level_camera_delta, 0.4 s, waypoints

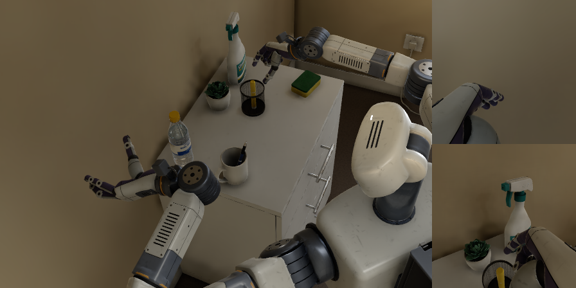R 33 1170 1268, -58 79 -20, -34 -1 94, 47, tips 15 4 124, 15 89 126, 6 43 73, -10 42 62, -21 39 57. L -315 894 720, -62 -4 78, 72 -42 55, 96, tips 15 12 123, 21 -106 124, 4 -106 125, -13 -107 122, -28 -104 102. Base. Camera 1360, -7 76 64, 100 9 0

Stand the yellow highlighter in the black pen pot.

R517437447495502510501t500500500i500500500m500501501r500500502l500500502 L500500500500500500500 B500500500
